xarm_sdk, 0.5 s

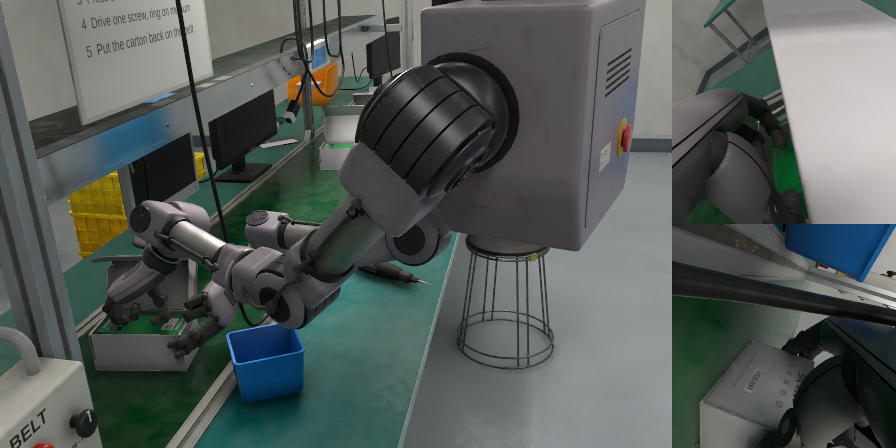R 613 63 51, 72 57 -39, -62 78 0, 94, tips 15 -7 124, 26 105 125, 5 98 125, -12 42 57, -28 39 52. L 668 110 71, 0 2 -100, -81 -59 -1, 25, tips 15 -18 108, 23 -74 110, 5 -43 73, -11 -40 64, -27 -38 58. Base. Camera -237 796 660, 52 -77 -36, -84 -54 -6
right.set_servo_cartesian([612.8, 63.4, 50.7, 179.6, 66.9, -142.0])
right.set_gripper_position(829)
right.move_thumb(14.6, -7.1, 124.2)
right.move_index(25.8, 104.7, 124.7)
right.move_middle(5.0, 98.4, 125.2)
right.move_ring(-11.7, 41.8, 57.0)
right.move_little(-27.6, 39.4, 51.7)
left.set_servo_cartesian([668.2, 109.6, 71.3, -179.3, 1.1, -53.6])
left.set_gripper_position(222)
left.move_thumb(15.3, -18.4, 108.0)
left.move_index(23.3, -73.6, 109.6)
left.move_middle(5.0, -43.3, 72.5)
left.move_ring(-11.3, -40.1, 64.5)
left.move_little(-27.1, -37.7, 58.4)
base.move(0.0, 0.0, 0.0)

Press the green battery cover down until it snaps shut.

right.set_servo_cartesian([613.3, 63.4, 50.9, 179.9, 66.9, -141.7])
right.set_gripper_position(696)
right.move_thumb(13.9, -1.4, 125.3)
right.move_index(25.9, 100.5, 126.4)
right.move_middle(5.0, 93.1, 125.2)
right.move_ring(-11.5, 41.9, 56.9)
right.move_little(-27.2, 38.7, 52.2)
left.set_servo_cartesian([670.5, 104.7, 70.7, -179.5, 0.6, -53.6])
left.set_gripper_position(122)
left.move_thumb(15.4, -27.8, 108.0)
left.move_index(22.3, -65.3, 109.6)
left.move_middle(5.0, -43.3, 74.1)
left.move_ring(-11.5, -39.8, 65.8)
left.move_little(-27.4, -37.6, 58.9)
